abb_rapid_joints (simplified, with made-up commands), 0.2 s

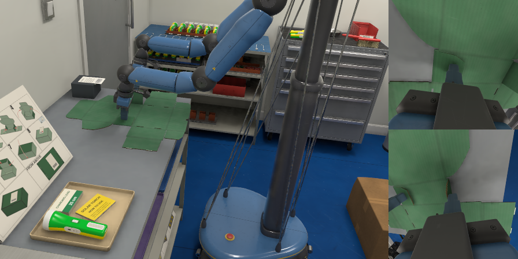R joints -12 34 59 11 -86 5, 643 -54 70, 10 22 -97, 13 -97 -21, 0. L joints -3 26 65 11 -82 10, 618 150 22, 14 -19 -97, 12 -97 21, 0. Torso joints 737. Base. Camera 60 1459 744, 16 -86 -48, -97 -22 7
T_ROB_R: MoveAbsJ [-11.7,34.3,59.4,11.3,-85.6,5.0], v10, fine, tool0;
T_ROB_R: g_MoveTo 0.0;
T_ROB_L: MoveAbsJ [-2.6,25.7,65.1,10.6,-82.3,10.0], v10, fine, tool0;
T_ROB_L: g_MoveTo 0.0;
Set_torso [737.4];
Set_base [0.0,0.0,0.0];

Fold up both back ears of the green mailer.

T_ROB_R: MoveAbsJ [-14.7,35.4,57.1,11.2,-84.0,7.5], v200, fine, tool0;
T_ROB_L: MoveAbsJ [-2.7,25.8,63.9,10.7,-81.2,9.9], v30, fine, tool0;
T_ROB_L: g_MoveTo 0.1;
Set_base [-0.1,-0.2,0.0];
